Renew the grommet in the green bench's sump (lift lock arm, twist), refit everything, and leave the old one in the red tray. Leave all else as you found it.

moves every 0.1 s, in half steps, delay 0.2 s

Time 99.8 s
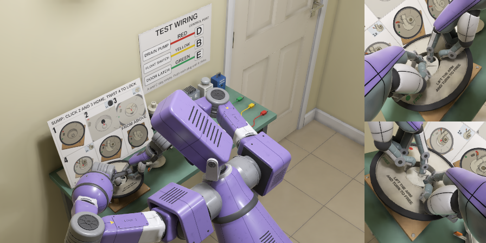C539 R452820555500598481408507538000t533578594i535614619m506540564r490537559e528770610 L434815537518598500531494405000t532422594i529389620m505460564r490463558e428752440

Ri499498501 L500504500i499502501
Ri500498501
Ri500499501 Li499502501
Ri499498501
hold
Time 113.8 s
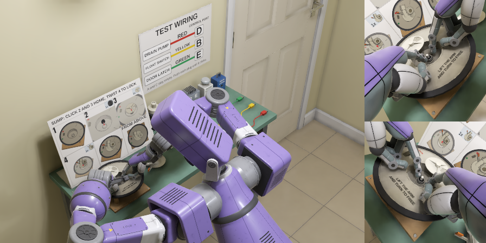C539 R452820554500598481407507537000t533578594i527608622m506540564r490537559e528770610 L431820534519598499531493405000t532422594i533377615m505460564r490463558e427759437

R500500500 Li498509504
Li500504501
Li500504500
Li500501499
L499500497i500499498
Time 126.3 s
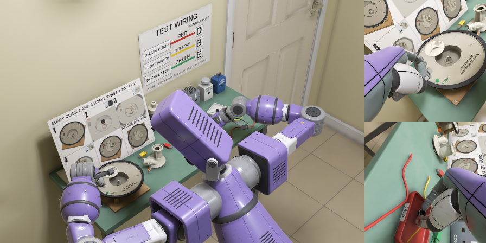C539 R519827626477587544412500453005t515532625i515561625m507544571r490541562e620781594 L421804526519598499531493405000t532422594i529390621m505460564r490463558e430765430

Rt500498500i500502500
Rt500497500i499503500
Rt500495500i499505500
Rt500495500i500505500m500500502r500500502
Rt500497500r500499503
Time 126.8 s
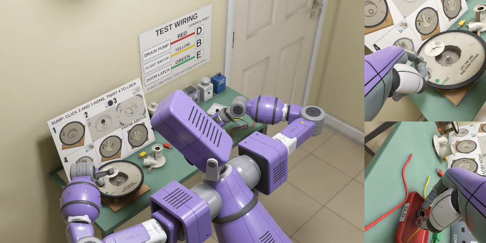C539 R519827627477587544412500453010t515529625i515564625m507544571r490541562e620781594 L421804526519598499531493405000t532422594i529390621m505460564r490463558e430765430

Ri500502500m500500502
Rm500500502
Rr500500501
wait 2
R500488500
R502476501499502502500
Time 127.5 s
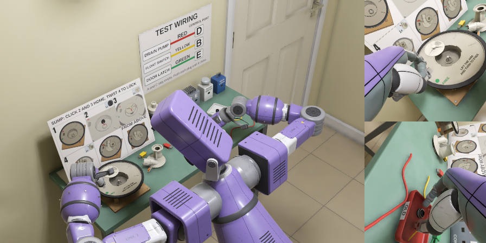C539 R519827627477587544412500453016t515525625i515568625m507544574r490540566e620781594 L421804526519598499531493405000t532422594i529390621m505460564r490463558e430765430

R501470506497506501500
R503472514496512502500
R505478522493522503500
R507486526491528503500
R506492528489532505500
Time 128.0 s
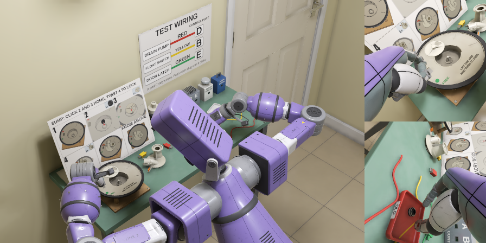C539 R520821629479587544409498459016t515525625i515568625m507544574r490540566e620781594 L421804526519598499531493405000t532422594i529390621m505460564r490463558e430765430

R507498533489534505500
R508500534489536505500
R507500533489536505500
R507500533489536505500
R507500533491534503500
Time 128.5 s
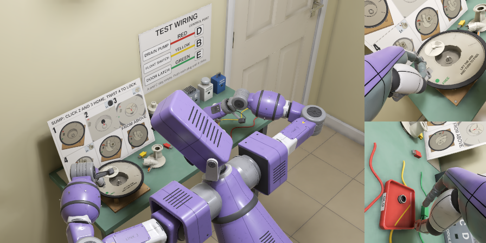C539 R522819637488591540401491490016t515525625i515568625m507544574r490540566e619781594 L421804526519598499531493405000t532422594i529390621m505460564r490463558e430765430

R508498534491536503500
R508498534489536505500
R508500534489536505500
R507500533491534506500
R507498533491534506500
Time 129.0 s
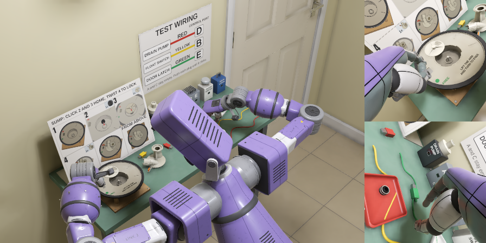C539 R525819646496595532404488525016t515525625i515568625m507544574r490540566e617781596 L421804526519598499531493405000t532422594i529390621m505460564r490463558e430765430

R508500534489536505500
R508500534491536503500
R508500534491534503500
R508498534489534505500
R508498534489536505500
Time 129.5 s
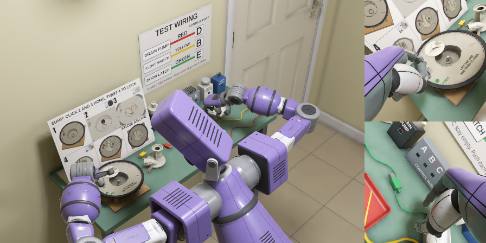C539 R527819654501597524416487553016t515525625i515568625m507544574r490540566e615781599 L421804526518598499531493405000t532422594i529390621m505460564r490463558e430765430

R508500534491536503500
R508500534491536503500e479496517 Le502500501
R508500534489534505500
R510496535489534505500
R510502535489536505500
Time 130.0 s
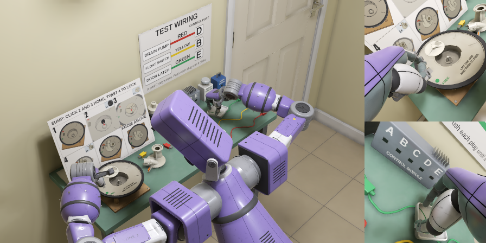C539 R529819664503599513442491581016t515525625i515568625m507544574r490540566e608782604 L421804526519598499531493405000t532422594i529390621m505460564r490463558e430765430

R508500534491536503500
R508500534491534503500
R510500533491532503500
R506500521493522503500
hold
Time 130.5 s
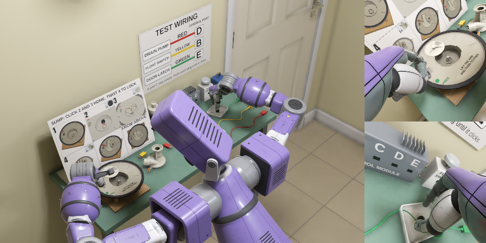C539 R532819673501600502471499596016t515525625i515568625m507544574r490540566e601781608 L421804526519598499531493405000t532422594i529390621m505460564r490463558e430765430

hold
hold
hold
Rt500496500i500505501
Rt500485502i499518502
Rt500472501i500526501
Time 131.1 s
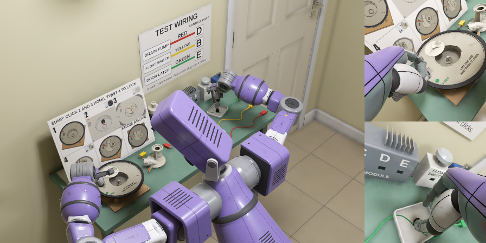C539 R532819675500600500477500597016t515525625i515569626m507544574r490540566e600781609 L421804526519598499531493405000t532422594i529390621m505460564r490463558e430765430

Rt500469498i500528498
Rt500477496i501520496
hold
hold
hold
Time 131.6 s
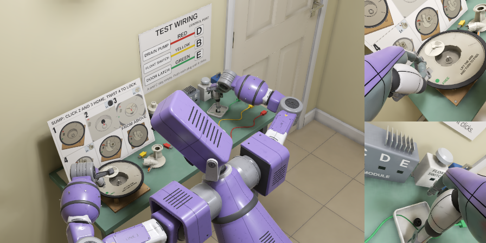C539 R532819675500600500477500597065t515492624i515601625m507544574r490540566e600781609 L421804526519598499531493405000t532422594i529390621m505460564r490463558e430765430

hold
R502502501t500508501i500497501
R504506501502500501500t500514502i500491502
R504508501t500515500i500488501
R504508501503500499500t500512495i500490500
R504508501t500511488i500494498
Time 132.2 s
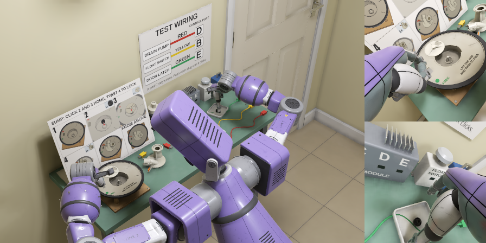C539 R533820675499600500477499597054t515500625i515596627m507544574r490540566e601782609 L421804526519598499531493405000t532422594i529390621m505460564r490463558e430765430

R504508501502500501500t501511484i500493490
R504506501t501509487i500489483
R504506501t502511493i501489484
R503506499t501511497i501490491
R503506499503500499500t501511499i501490497
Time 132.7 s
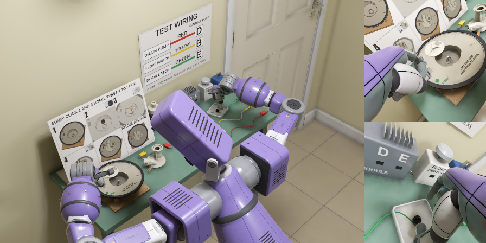C539 R534822675499600502477498597029t516517607i516579610m507544574r490540566e603782608 L421804526519598499531493405000t532422594i529390621m505460564r490463558e430765430

R502506501t500508500i501489500
R503506499t499497499i500498499
R503506499t500503498i501493497m500500498r500500498
R504506501502500501500t500496500i500497500m499500500r499500500
R502506501t500501501r500500501
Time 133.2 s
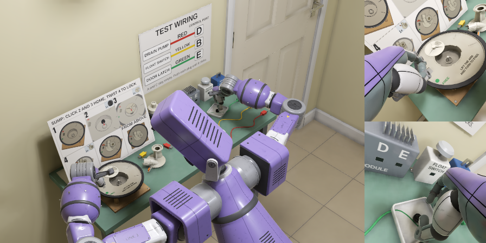C539 R535823675499600503477497597015t517526606i517568607m507544574r490540566e603782607 L421804526519598499531493405000t532422594i529390621m505460564r490463558e430765430

R502506501t501502501r500500501
R502506501m500500501
Rt501507497i502492497m500500499r500500498
R500504500t500501500i500499500m500500501r500499500
R500504500r500500501
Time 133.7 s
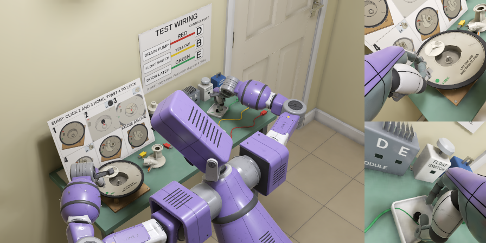C539 R535825675499600504477496597009t518530606i518563607m506543574r490540566e604783607 L421804526519598499531493405000t532422594i529390621m505460564r490463558e430765430

R500506500m500500501r500500501
R503504499
R503504499i500501500
R500504500
hold
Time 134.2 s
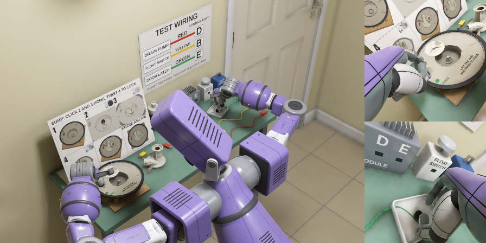C539 R536826675499600504477496597009t517529607i518564608m506543574r490540566e604783607 L421804526519598499531493405000t532422594i529390621m505460564r490463558e430765430

R500504500
R500504500
R500506500
R500510500
R500514500
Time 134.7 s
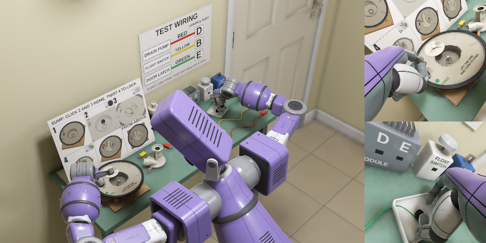C539 R535827675499600504477496597009t517529607i518565608m506543574r490540566e604783607 L421804526519598499531493405000t532422594i529390621m505460564r490463558e430765430

R500514500
R500514500
R500510500
R500506500
hold
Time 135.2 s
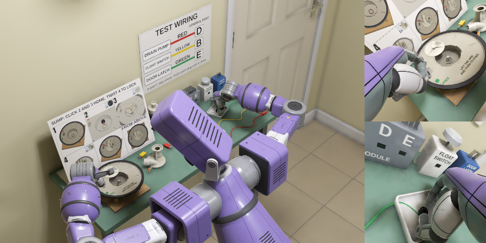C539 R535831675499600504477496597009t517529607i518565608m506543574r490540566e604784607 L421804526519598499531493405000t532422594i529390621m505460564r490463558e430765430

hold
hold
Rt500505500i500495500
hold
Ri500495500
Rt500499500i500499500
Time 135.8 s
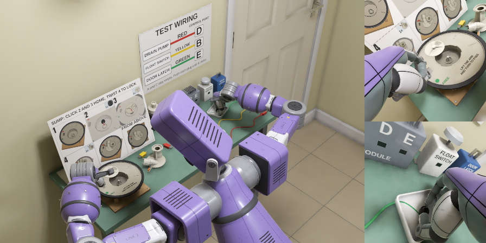C539 R535831675499600504477496597005t517533607i518562608m506543574r490540566e604784607 L421804526519598499531493405000t532422594i529390621m505460564r490463558e430765430

Rt500500498i500497498m500500499r500500498
Rm500500497r500500497
Rt501502499i501497499m500500497r500500497
Rm500500497r500500497
Ri500498500m500500497r500500497
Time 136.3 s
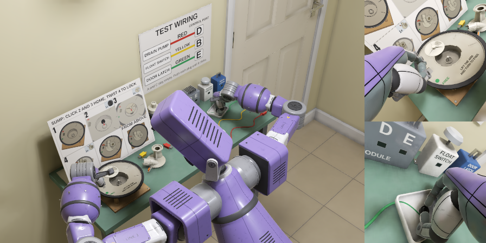C539 R535831675499600504477496597004t517532606i518560607m506543572r490540564e604784607 L421804526519598499531493405000t532422594i529390621m505460564r490463558e430765430

Rt500502499m500500497r500501498
Rt500503499i500497499r500501498
R500498500m500501498
R500492500
R500482500
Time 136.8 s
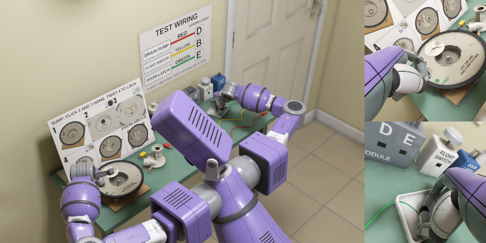C539 R536831675499600504477496597003t518533606i518559608m506543568r490541560e605784607 L421804526519598499531493405000t532422594i529390621m505460564r490463558e430765430

R500472500
R500462500
R500454500
R498444499
R498434499
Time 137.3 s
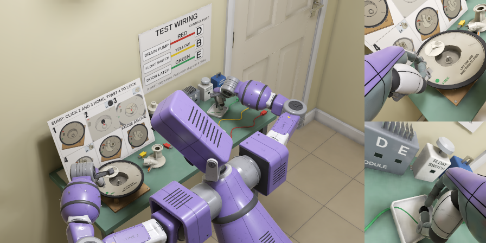C539 R536822675499600504477496597003t518533606i518559608m506544567r490541560e604783607 L421804526519598499531493405000t532422594i529390621m505460564r490463558e430765430

R491436492500496500500m500500501
R480442480500490500500
R468460462501484498500r500500501
R454478446501478498500e497490505
R442490433498472499500e496492502
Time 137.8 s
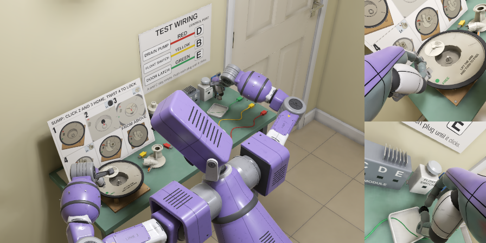C539 R532807671499600504471495596003t518533606i518559608m506544568r490541560e602780608 L421804526519598499531493405000t532422594i529390621m505460564r490463558e430765430

R436496426498470499500e491494506
R435500424498470499500
R434500423498468499500
R434502423497468501500
R434500423499468502500
